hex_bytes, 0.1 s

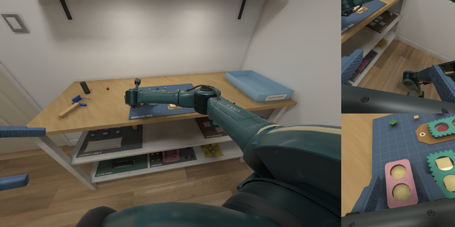R -190 383 597, -15 57 81, 98 0 18, 58. L -278 205 129, 78 45 43, 48 0 -88, 110. Camera 419, 0 63 77, 100 0 0

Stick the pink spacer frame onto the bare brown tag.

7FC7FC80B800800800790800800800800800800000
